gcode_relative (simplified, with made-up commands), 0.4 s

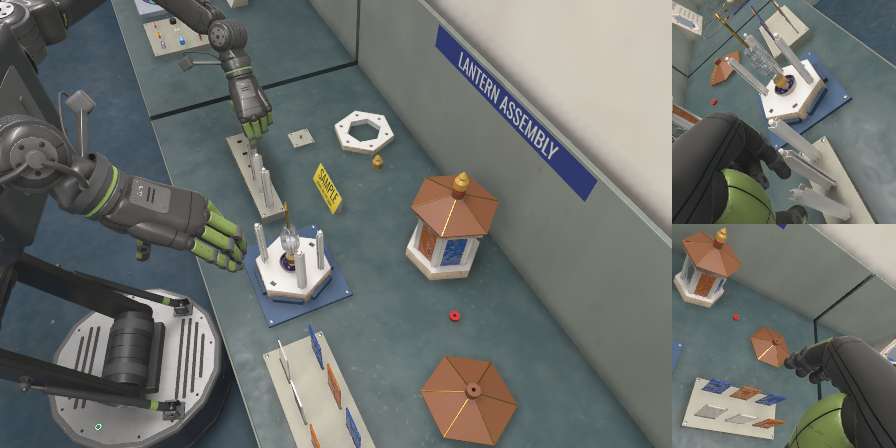R 399 -284 1201, 0 0 -100, 100 0 0, 96, tips 15 -12 123, 21 106 124, 4 106 125, -13 107 122, -28 104 102. L 435 215 922, 1 -5 -100, -32 95 -5, 14, tips 15 -26 124, 15 -68 125, 7 -44 74, -10 -40 66, -22 -39 60. Base. Camera 547 -664 1731, 6 60 -80, 100 -10 0

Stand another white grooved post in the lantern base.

T2 G91 G1 X0.2 Y0.5 Z-19.8 A0.0 B0.0 C0.0 S14.1
